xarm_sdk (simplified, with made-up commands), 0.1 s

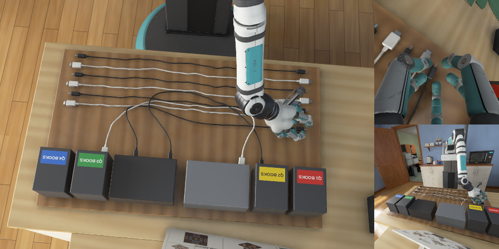R 602 356 52, 1 72 -70, 95 -23 -22, 38, tips 0 -27 147, 26 -8 147, 16 22 146, -16 22 147, -26 -9 146. Base. Camera 1075 31 1412, -31 -2 -95, -7 100 0
arm.set_servo_cartesian([602.3, 356.1, 51.8, -162.7, -43.0, 64.4])
arm.set_gripper_position(206)
arm.move_thumb(0.0, -27.1, 146.6)
arm.move_index(26.0, -8.1, 146.5)
arm.move_middle(16.2, 21.6, 146.3)
arm.move_ring(-16.2, 22.0, 146.7)
arm.move_little(-25.7, -8.6, 146.4)
base.move(0.0, 0.0, 0.0)

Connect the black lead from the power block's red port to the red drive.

arm.set_servo_cartesian([602.4, 359.9, 40.1, -162.8, -43.1, 64.4])
arm.set_gripper_position(207)
arm.move_thumb(0.0, -27.3, 146.8)
arm.move_index(25.9, -8.0, 146.6)
arm.move_middle(16.6, 22.1, 146.0)
arm.move_ring(-16.2, 21.9, 146.8)
arm.move_little(-25.6, -8.5, 146.5)
base.move(0.1, 0.0, 0.0)
